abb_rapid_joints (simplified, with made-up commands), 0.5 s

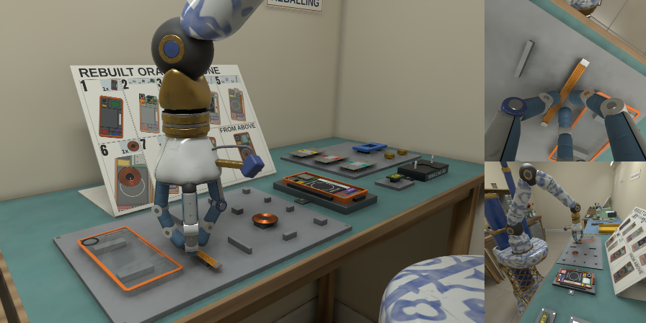R joints -27 29 18 108 -12 45 -52, 391 289 28, 0 -1 -100, -24 97 -1, 14, tips 0 -16 147, 13 7 147, -13 7 146. Torso joints 432. Camera -64 429 265, 87 -42 -26, -43 -90 0
MoveAbsJ [-27.0,28.5,17.8,108.3,-12.4,45.0,-52.1], v10, fine, tool0;
g_MoveTo 14.5;
Set_thumb [0.0,-15.6,146.6];
Set_index [13.1,7.1,146.9];
Set_middle [-13.3,7.5,146.5];
Set_torso [431.5];

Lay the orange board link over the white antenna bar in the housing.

MoveAbsJ [-27.1,28.9,17.7,108.4,-12.6,44.6,-51.9], v10, fine, tool0;
g_MoveTo 6.3;
Set_thumb [0.0,-10.6,146.6];
Set_index [8.1,5.1,146.9];
Set_middle [-9.3,5.5,146.5];
